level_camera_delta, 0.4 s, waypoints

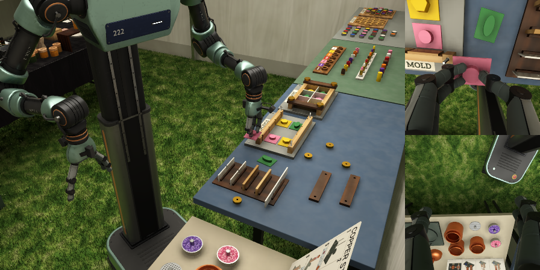R -360 690 827, 0 100 0, 49 -1 87, 126, tips 0 -75 146, 12 74 147, -12 74 147. L 170 778 1206, 2 100 3, -49 4 -87, 18, tips 0 17 144, 12 -17 146, -12 -18 146. Base. Camera 881, -2 55 84, 100 4 0

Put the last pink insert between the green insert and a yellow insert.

R502499501500500500500m500500500 L635507573500502500485t500478490i500518493m500519493 B500500500
